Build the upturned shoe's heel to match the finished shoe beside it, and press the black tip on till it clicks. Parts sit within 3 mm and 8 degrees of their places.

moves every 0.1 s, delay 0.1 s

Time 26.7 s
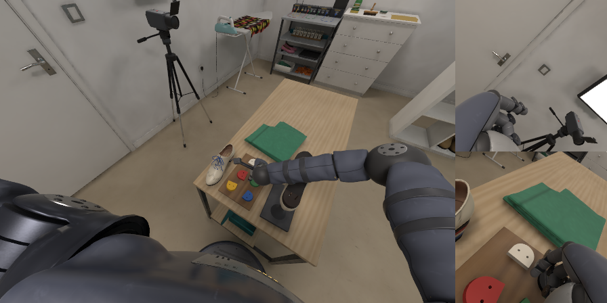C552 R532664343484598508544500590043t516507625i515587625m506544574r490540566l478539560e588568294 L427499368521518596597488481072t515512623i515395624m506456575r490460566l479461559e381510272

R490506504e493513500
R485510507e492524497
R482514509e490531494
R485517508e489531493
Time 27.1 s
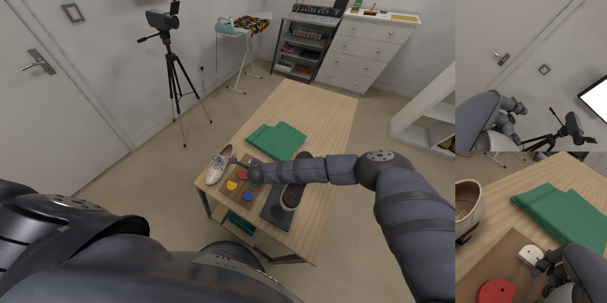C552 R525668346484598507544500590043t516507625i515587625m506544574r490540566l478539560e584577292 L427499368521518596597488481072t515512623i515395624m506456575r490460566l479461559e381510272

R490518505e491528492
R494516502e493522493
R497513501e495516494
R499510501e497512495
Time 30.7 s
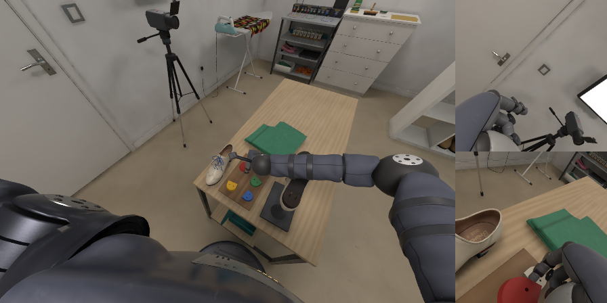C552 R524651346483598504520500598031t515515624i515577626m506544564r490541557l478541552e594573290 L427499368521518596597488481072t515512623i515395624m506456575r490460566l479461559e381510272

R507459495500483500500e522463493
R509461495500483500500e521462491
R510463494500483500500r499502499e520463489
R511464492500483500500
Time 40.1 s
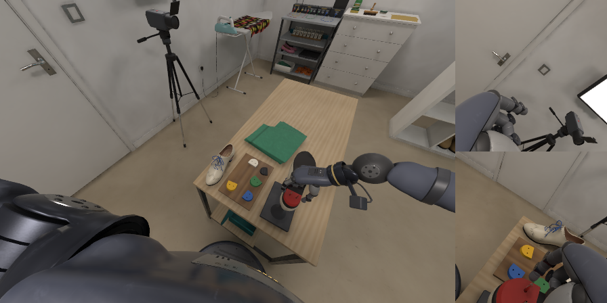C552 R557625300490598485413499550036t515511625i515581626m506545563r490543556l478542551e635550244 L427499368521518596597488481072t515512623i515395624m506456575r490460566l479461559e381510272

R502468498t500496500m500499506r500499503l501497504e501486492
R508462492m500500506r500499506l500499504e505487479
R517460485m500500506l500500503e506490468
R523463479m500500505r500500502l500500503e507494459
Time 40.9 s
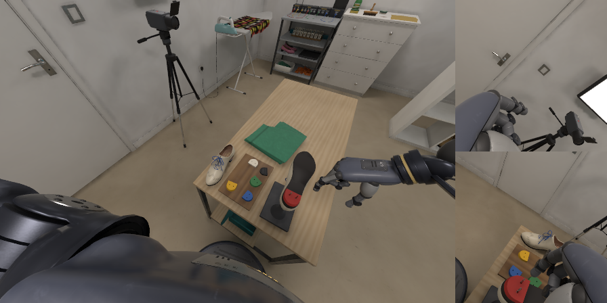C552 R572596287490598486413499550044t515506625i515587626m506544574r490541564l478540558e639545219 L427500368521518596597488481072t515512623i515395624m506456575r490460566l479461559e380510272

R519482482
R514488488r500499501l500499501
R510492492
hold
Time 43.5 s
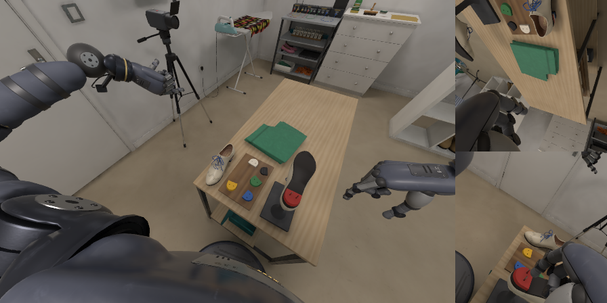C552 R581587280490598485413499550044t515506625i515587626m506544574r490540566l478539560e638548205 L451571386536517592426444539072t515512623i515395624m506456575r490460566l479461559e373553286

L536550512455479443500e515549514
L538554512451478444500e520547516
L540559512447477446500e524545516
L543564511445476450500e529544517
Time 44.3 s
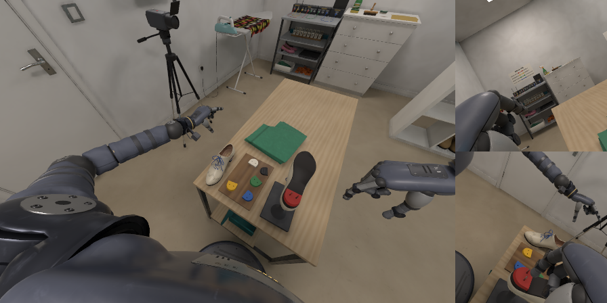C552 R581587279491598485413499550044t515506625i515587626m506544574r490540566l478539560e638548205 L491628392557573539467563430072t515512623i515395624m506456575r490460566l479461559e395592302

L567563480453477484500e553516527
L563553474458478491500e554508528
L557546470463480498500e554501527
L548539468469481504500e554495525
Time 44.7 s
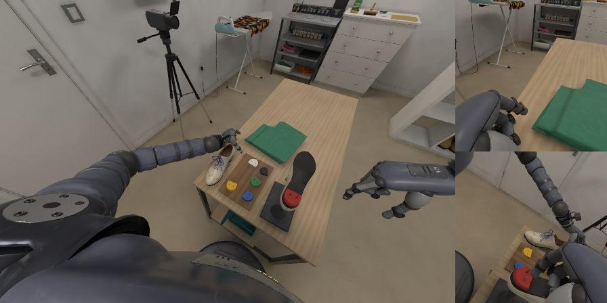C552 R581587279491598485413499550044t515506625i515587626m506544574r490540566l478539560e638548205 L520655381566574508508503400072t515512623i515395624m506456575r490460566l479461559e418601313

L538535465474482509500e553491522
L528526468479482512500e551487519
L519519471484482514500e548484515
L511520472488483514500l500501500e545487509
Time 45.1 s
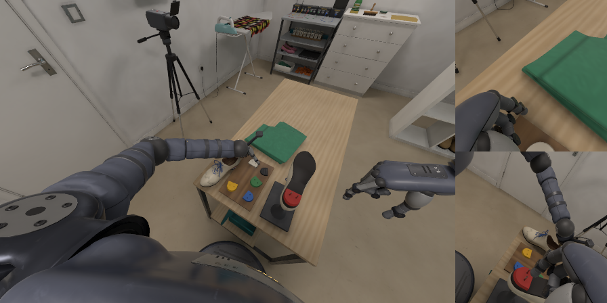C552 R581587280491598485413499550044t515506625i515587626m506544574r490540566l478539560e638548206 L535666368554584496537472411072t515512623i515395624m506456575r490460566l479461560e442596324

L503513479494484514500e539486506
L498500486498485514500e536481507
L495495490501486514500e533481505
L494492494503487513500l500499500e530483502
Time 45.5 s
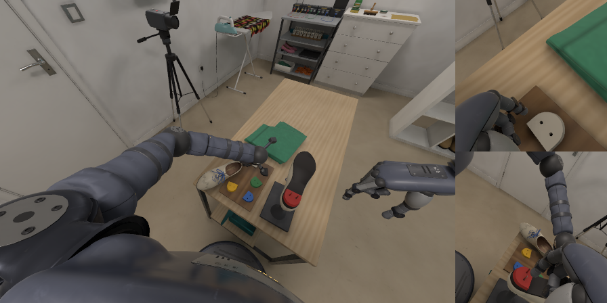C552 R581587279491598485413499550044t515506625i515587626m506544574r490540566l478539560e638548205 L535670359532595501565479427072t515512623i515395624m506456575r490460566l479462560e464587328

L494490496503489512500e526484501
L493489499504491511500e522486500
L494489500504492509500e518489499
L495491500504494506500e513491499
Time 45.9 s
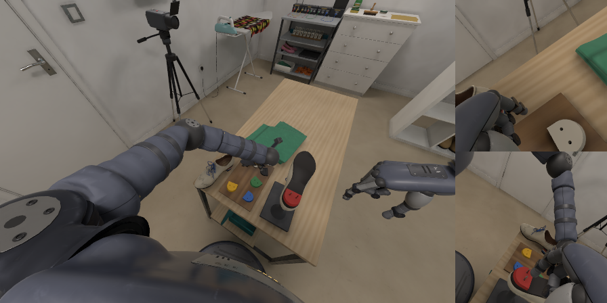C552 R580587279490598485413499550044t515506625i515587626m506544574r490540566l478539560e638548205 L532667358517598510577493436072t515512623i515395624m506456575r490460566l478461560e472582328

L496493500503496504500e509493500
L498496500501498503500
hold
L500500500500500500500
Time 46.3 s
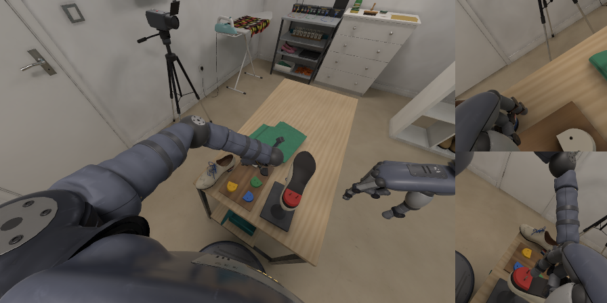C552 R581587279490598485413499550044t515506625i515587626m506544574r490540566l478539560e638548205 L530664358510599514580500440072t515512623i515395624m506456575r490460566l478461560e476579328

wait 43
L500500500
L501502499
L503504496501502498500e497509498
L506507493503503496500e492519495
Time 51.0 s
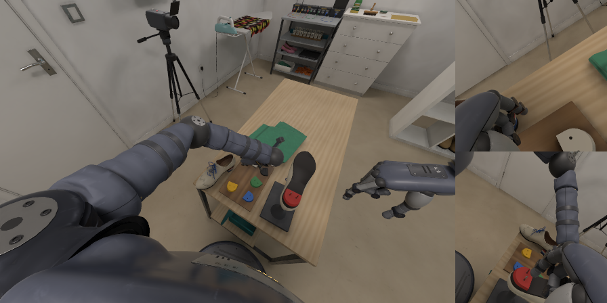C552 R581587279490598485413499550044t515506625i515587626m506544574r490540566l478539560e638548205 L530664358511598514580500440072t515512623i515395624m506456575r490460566l478461560e476579328

L507508491504504495500e489524493
L507508490505504494500e487527491
L507506492507503492500e484530489
L505503494509501491500e482533486
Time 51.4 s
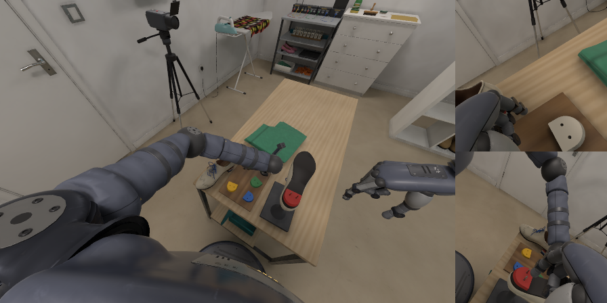C552 R581588280490598485413499550044t515506625i515587626m506544574r490540566l478539560e638548205 L534668355518597518577498436072t515512623i515395624m506456575r490460566l478461560e472589325

L501500497510499491500e481533483
L497498500511498491500e480530482
L493495503511497492500e481527482
L490494505511496494500e483523483
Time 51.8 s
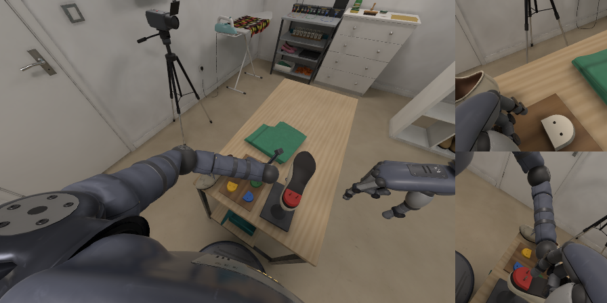C552 R581587280490598485413499550044t515506625i515587626m506544574r490540566l478539560e638548205 L535668354531590532576497436072t515512623i515395624m506456575r490460566l478461560e463603318

L489494505509496495500e486519485
L490495504507496497500e489513488
L493497503505497498500e494508493
Le498503497
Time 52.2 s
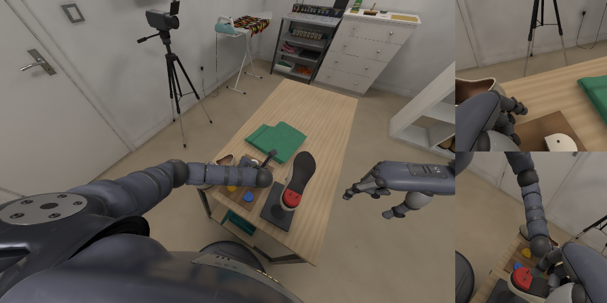C552 R581587280490598485413499550044t515506625i515587626m506544574r490540566l478539560e638548205 L530665356534582546580500441072t515512623i515395624m506456575r490460566l478461560e457612311

hold
hold
L500500500
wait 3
L502501502t500497501i500508502
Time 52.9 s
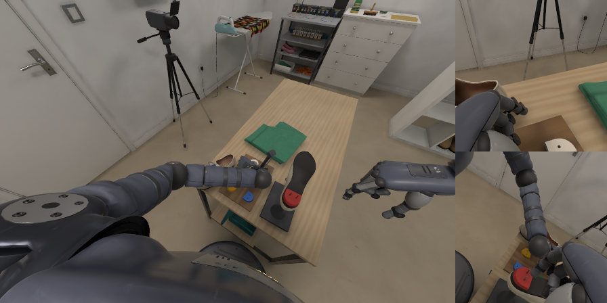C552 R581587279490598485413499550044t515506625i515587626m506544574r490540566l478539560e638548205 L530664357535581547581500441072t515512623i515395624m506456575r490460566l478461560e456612311

L504503505t500489502i500517502
L506505508t500489501i500516501
L507507510t500488500i500511500
L508509511t500490500i500503500
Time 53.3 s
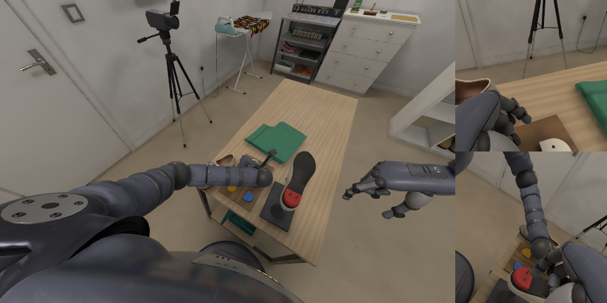C552 R581587279490598485413499550044t515506625i515587626m506544574r490540566l478539560e638548205 L532667360535581547581500441050t515500625i515412625m506456575r490460566l478461560e460612310

L508510510t500498500i500504500
L506511509t500484500i501519498m500500498r500500498l501500498
L505512507t500498500i500502500m500500499r500500499l501500500
L503513505t501481498i501513498m500500498r500500498l500500499
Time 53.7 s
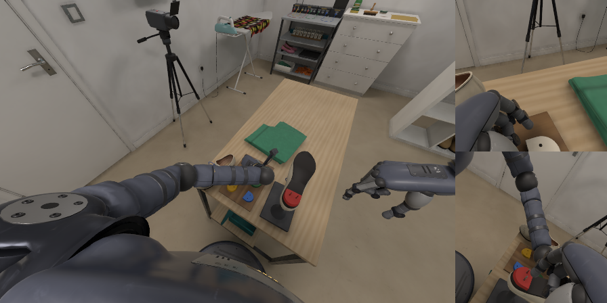C552 R581587279490598485413499550044t515506625i515587626m506544574r490540566l478539560e638548205 L535671364535581547581500441034t515489625i515424625m506456573r490460565l479461559e464612310

L502512502500501500500t500503499i500490500m500500501r500500501l500500501
L501510501
L501508500
L500505500
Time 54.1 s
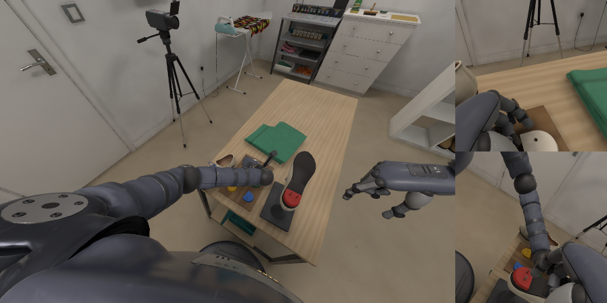C552 R581587279490598485413499550044t515506625i515587626m506544574r490540566l478539560e638548205 L536676365535581547580500440037t515489624i515417625m506456574r490460566l479461559e467613308

L500503500
L500502500
hold
Lt500501501
hold
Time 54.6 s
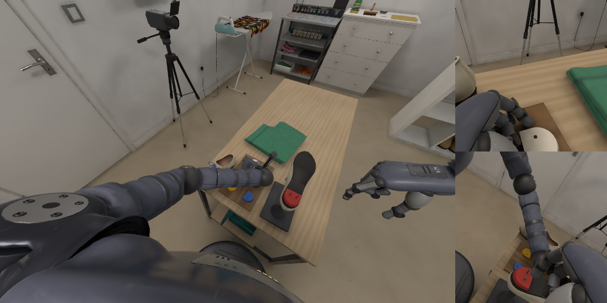C552 R581587280490598485413499550044t515506625i515587626m506544574r490540566l478539560e638548205 L536677365535581547580500440040t516491624i515415625m506456574r490460566l479461559e468613307

Lt499497501i499503501
Lt499496500i499506501
Lt499497499
Li500504500
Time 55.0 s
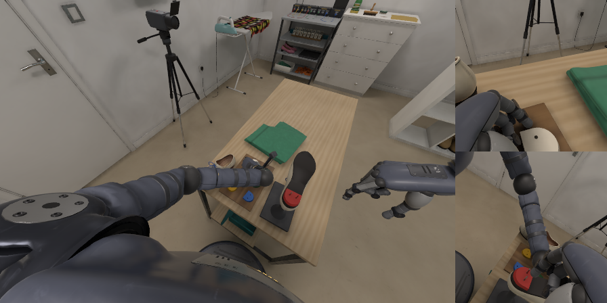C552 R581587280490598485413499550044t515506625i515587626m506544574r490540566l478539560e638548205 L536677365535581547580500440036t515488624i515418626m506456574r490460566l479461559e468613307

L500500500t499497500i500504500
Lt500496500i500505499
Lt500496500
Lt500496500i500506500
Lt500499500i500501500
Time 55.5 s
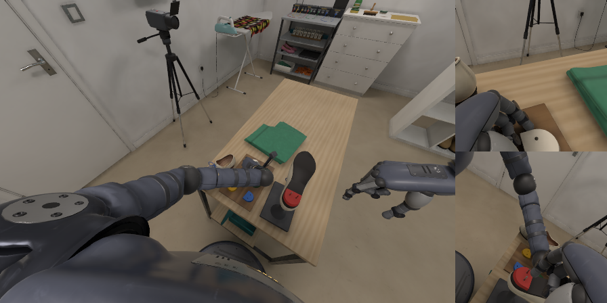C552 R581587279490598485413499550044t515506625i515587626m506544574r490540566l478539560e638548205 L536677365535581547580500440031t515486624i515423625m506456574r490460566l479461559e467613307

Lt500494500i501506500m500500499r500500499l500500499
Lt500488499i501511498m500500497r500500497l500500497
Lt501485498i502514498
Lm500500497r500500497l501499497
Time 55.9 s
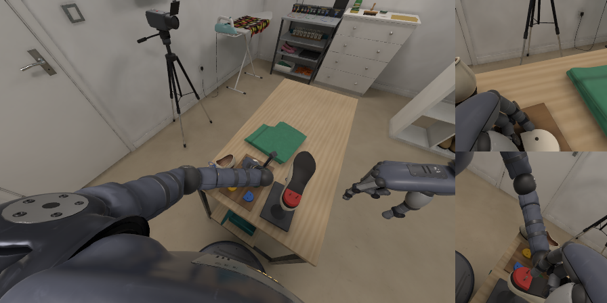C552 R581587280490598485413499550044t515506625i515587626m506544574r490540566l478539560e638548205 L536677365535581547580500440029t515484624i515425625m506456572r490460564l479461557e467613307

L500498500t500484497i501515497m500500497r500500497l501499498
L500495500m500500497r500500497l501499498
L500493500t501485498m500500497r500500497l500500498
L500491500e496496506
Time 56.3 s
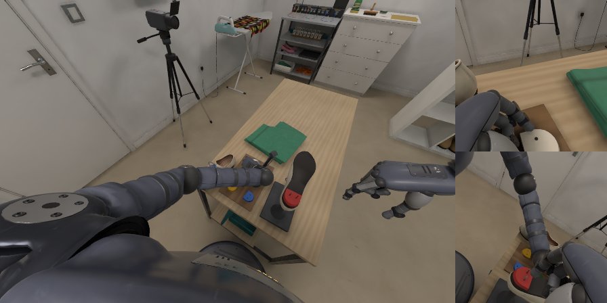C552 R581587279490598485413499550044t515506625i515587626m506544574r490540566l478539560e638548205 L536675365535581547580500440028t515484624i515424625m506456568r490460560l479459554e467613308

L500485500500504500500m500500497r500499497l500500498
L500478499500510500500
L499473499500514500500m500500497l500499498
L499472499500517500500r499499499
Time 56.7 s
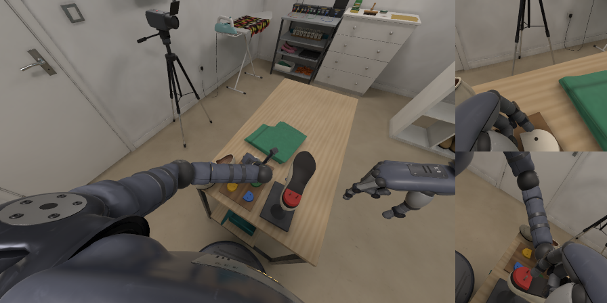C552 R580587279490598485413499550044t515506625i515587626m506544574r490540566l478539560e638548205 L536668364539581543574500433029t515484624i514425625m506456565r490459558l479459552e462611311

L500473499500518500500e472486516
L501474498500518500500m500499499r500499499e473483515
L501474498500518500500e475484513
L501476498500518500500e476484512
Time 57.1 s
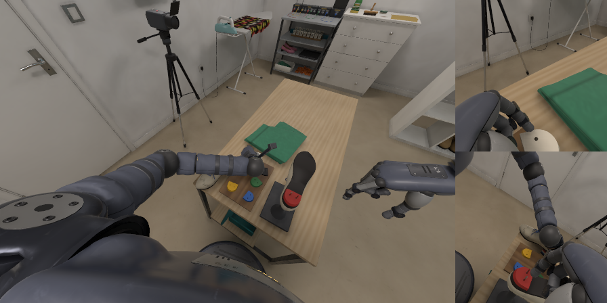C552 R581588280490598485413499550044t515506625i515587626m506544574r490540566l478539560e638548205 L537655363551581529550500413029t515484624i514425625m506455563r490458557l478459551e447603319

L501477499500518500500r499499499e477483511
L502477499500518499500e478482510
L502477498500518499500
L502478497500518500500
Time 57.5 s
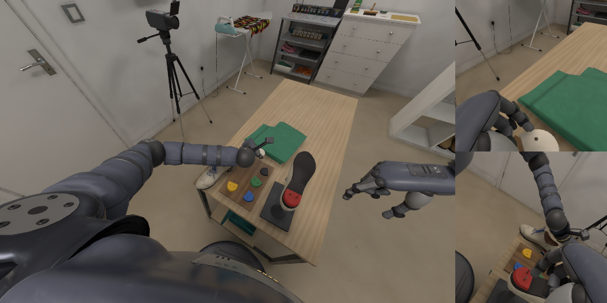C552 R581587279490598485413499550044t515506625i515587626m506544574r490540566l478539560e638548205 L538646362557581516527500404029t515484624i514425625m506455563r490457556l478459551e439598323

L502478497500518500500
L502479497499518500500
L503480497499518500500e487476509
L503480496500519500500
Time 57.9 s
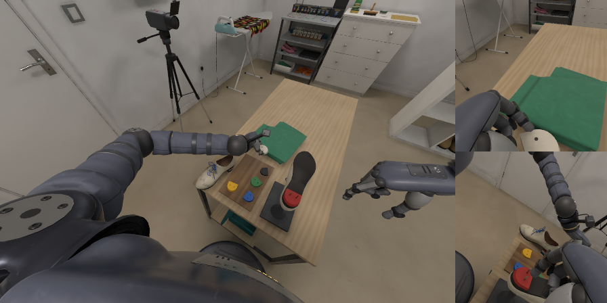C552 R581587280490598485413499550044t515506625i515587626m506544574r490540566l478539560e638548205 L540635360559581498496500400029t515484624i514425625m506455563r489457556l478459551e431587327

L504480496500519500500
L504480496500518500500
L504480496500518500500
L504481495500518500500
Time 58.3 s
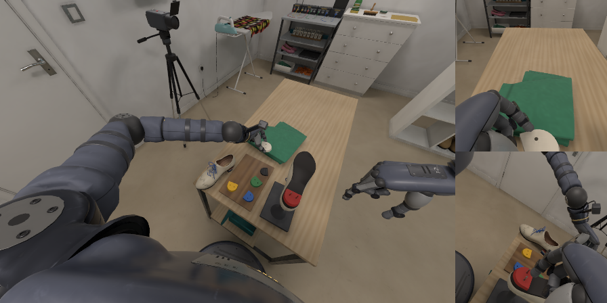C552 R581588279490598485413499550044t515506625i515587626m506544574r490540566l478539560e638548205 L541626357556581482468500405029t515484624i514425625m506455563r489457556l478459551e427576330

L505482494500518500500
L506483493500518500500e505467509
L506482493500518500500e507468508
L506482492499518500500e509475506
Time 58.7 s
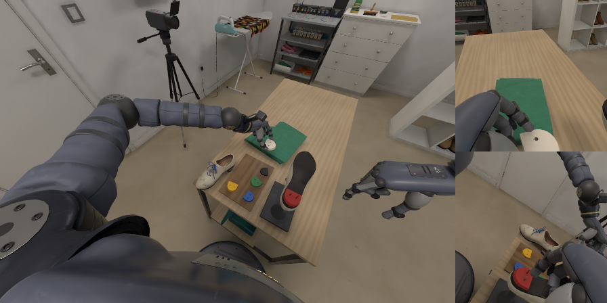C552 R581587279490598485413499550044t515506625i515587626m506544574r490540566l478539560e638548205 L543619354550581469446501416029t515484624i514425625m506455563r489457556l478459551e428566333

L507483491499518500500e510487504
L508484490500518500500e508498502
L508485488500519500500e511504502
L509486487500519500500
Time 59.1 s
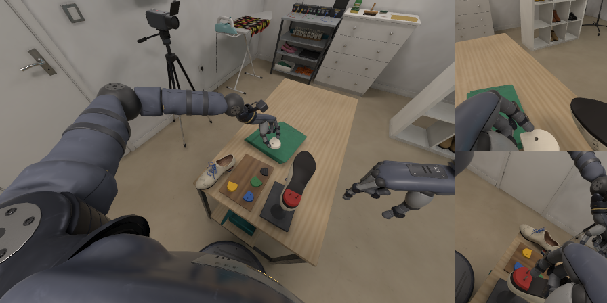C552 R581587279490598485413499550044t515506625i515587626m506544574r490540566l478539560e638548205 L547611349537581455423500436029t515484624i514425625m506455563r489457556l478459551e433560335

L510487486500519500500
L510489485500519500500
L510490484500518500500t500485498
L511492483500518500500
